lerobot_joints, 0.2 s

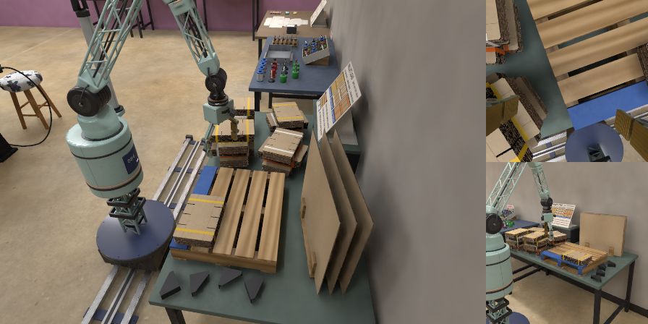R joints -3 33 127 -4 19 35, 624 26 224, 1 -2 -100, -47 -88 2, 172. Torso joints 160. Base. Camera 938 -1083 1055, -15 76 -63, 99 17 -3
{"j1.pos": -3.2, "j2.pos": 32.9, "j3.pos": 127.3, "j4.pos": -3.9, "j5.pos": 19.4, "j6.pos": 35.1, "grip.pos": 97, "t1.pos": 160.1, "forward.pos": 0.0, "left.pos": 0.0, "turn_left.pos": 0.0}

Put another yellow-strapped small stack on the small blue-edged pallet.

{"j1.pos": -7.9, "j2.pos": 32.4, "j3.pos": 126.0, "j4.pos": -0.4, "j5.pos": 21.3, "j6.pos": 27.4, "grip.pos": 99, "t1.pos": 160.1, "forward.pos": 0.0, "left.pos": 0.2, "turn_left.pos": 0.0}
